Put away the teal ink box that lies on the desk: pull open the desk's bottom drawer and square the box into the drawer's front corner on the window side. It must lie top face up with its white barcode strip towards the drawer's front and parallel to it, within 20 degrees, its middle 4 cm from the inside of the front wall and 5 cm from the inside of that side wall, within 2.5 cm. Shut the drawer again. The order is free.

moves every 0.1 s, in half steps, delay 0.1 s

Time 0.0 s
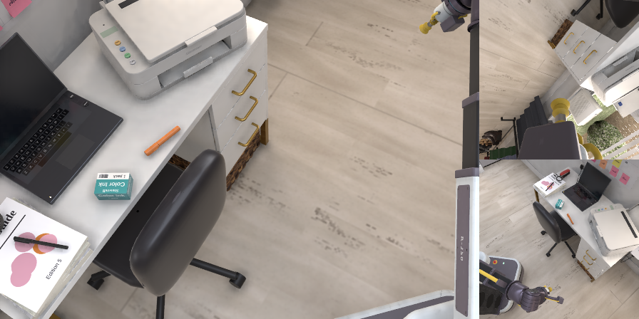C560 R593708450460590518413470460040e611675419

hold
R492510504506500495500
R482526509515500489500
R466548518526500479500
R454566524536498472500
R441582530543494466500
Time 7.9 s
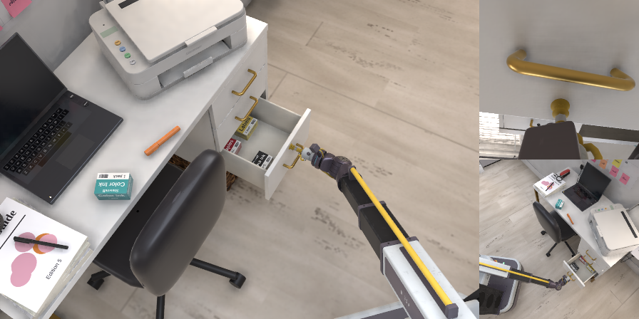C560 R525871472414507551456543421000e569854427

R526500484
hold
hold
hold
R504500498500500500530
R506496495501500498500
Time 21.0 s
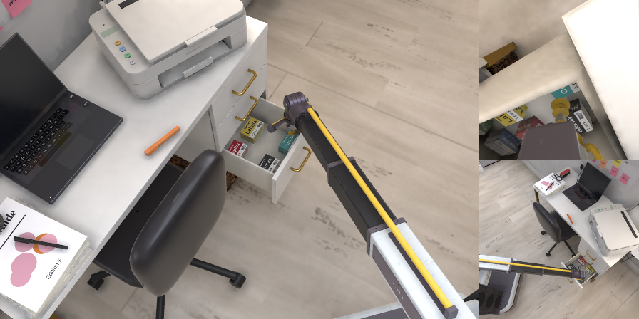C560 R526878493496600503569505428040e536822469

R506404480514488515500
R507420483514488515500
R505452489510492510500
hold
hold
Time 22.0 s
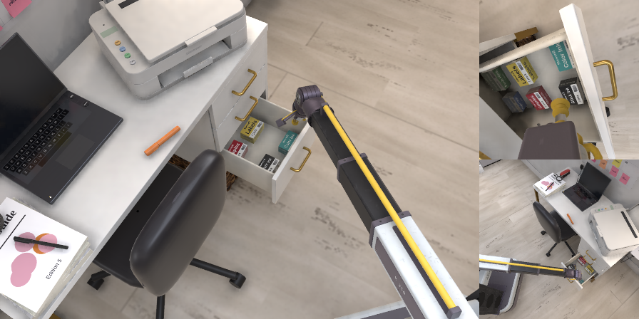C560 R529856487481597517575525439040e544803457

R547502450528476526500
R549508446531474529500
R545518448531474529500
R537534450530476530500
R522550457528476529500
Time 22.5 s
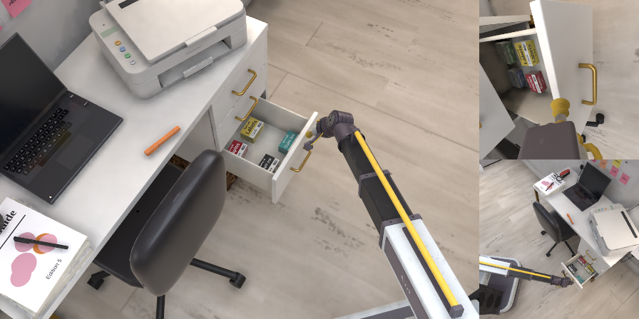C560 R541859473451580534575559468040e570812434

R498566474525480524500
R477570491519484518500
R463552508512490511500
R460526516
R462506520502498501500
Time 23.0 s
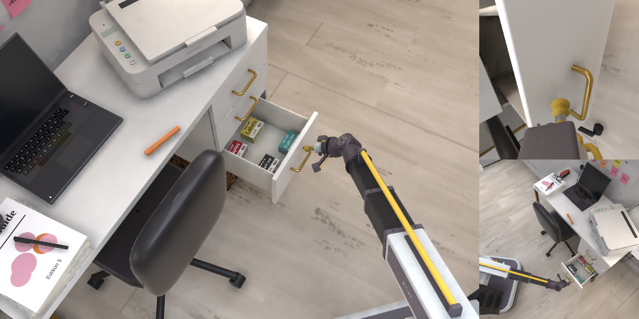C560 R536873472436567538568572486040e571830431

R465500520
R458498527
R446500533
R433500541
R423502545
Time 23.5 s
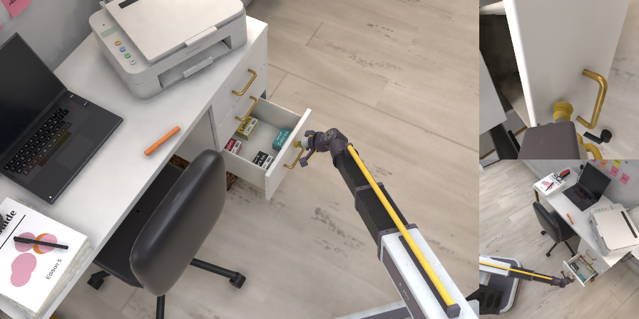C560 R526873478436567538568572487040e564830436

R418500548
R417500550
R418500548
R418500548
R425500543
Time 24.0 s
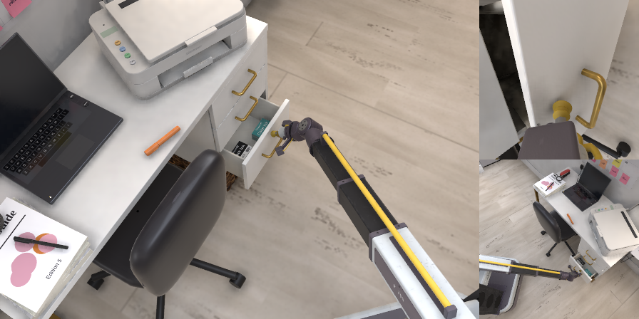C560 R506873489436567538568572487040e546831448

R434500540
R443500534
R454500529
R463500523
R469500517
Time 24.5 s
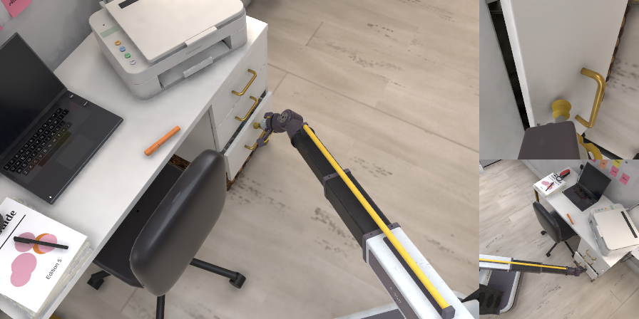C560 R491873498436567538568572487040e530832458

R478500511
R484500509
R491500506
R494500505
R495500504
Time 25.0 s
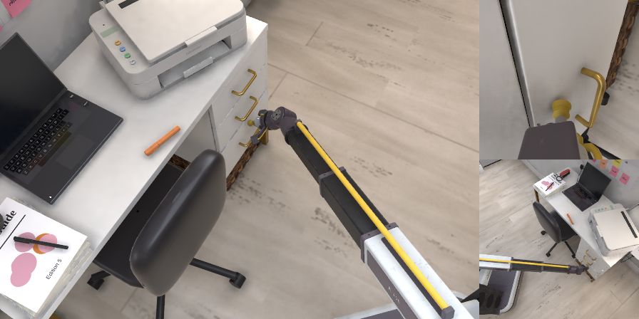C560 R487873500436567538568572487040e527832460

hold
R496500502
R496502502
R495502504
R495500504
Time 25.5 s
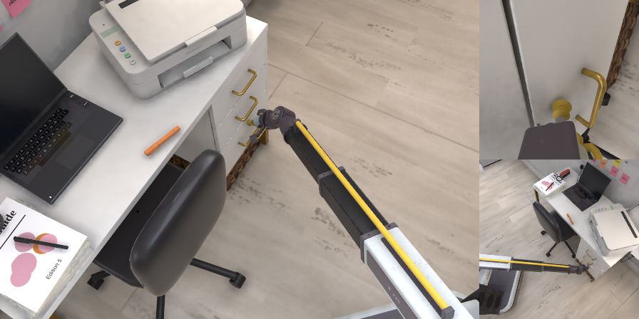C560 R487873501436567538568572487040e526832461

R493500503
R492500504
hold
hold
hold
R512490489
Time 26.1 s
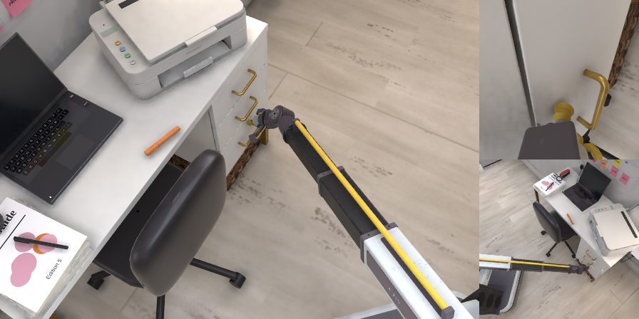C560 R486873502436567538568572487040e526832462

R531478475502502501500
R555464458
R572454448
R578448442
R576450443
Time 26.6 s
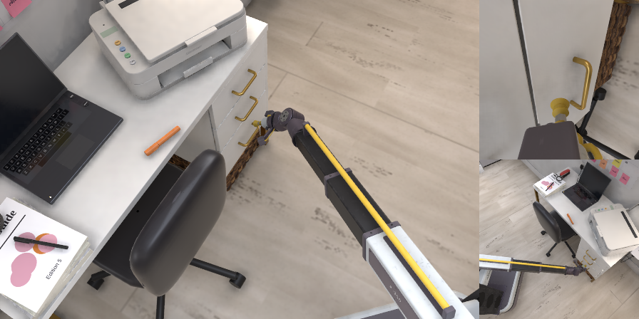C560 R497865493436566539567573487040e538823450

R563458454
R545468466
R524484483
hold
hold
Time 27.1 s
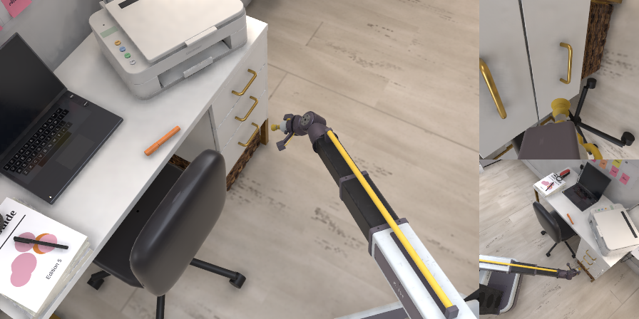C560 R510857484436566539567573487040e548817443

hold
R500500500
hold
hold
hold
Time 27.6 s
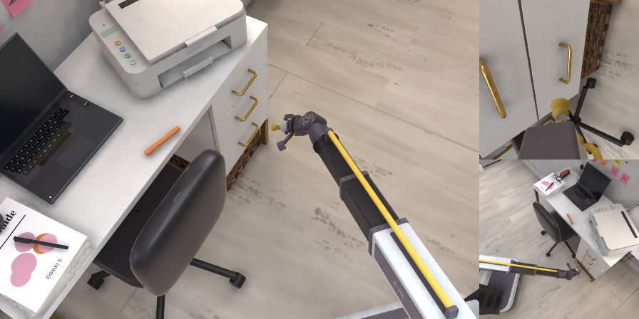C560 R510857484436566539567573487040e548817443

hold
hold
hold
hold
hold
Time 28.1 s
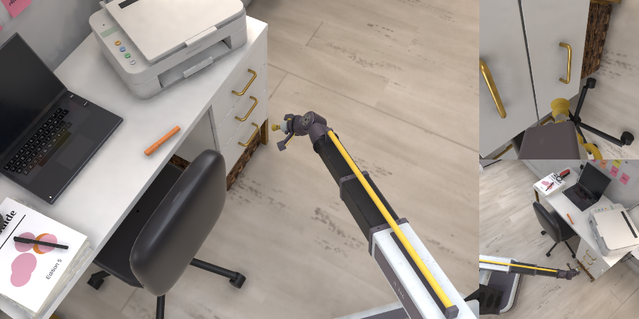C560 R510857484436566539567573487040e548817443

done
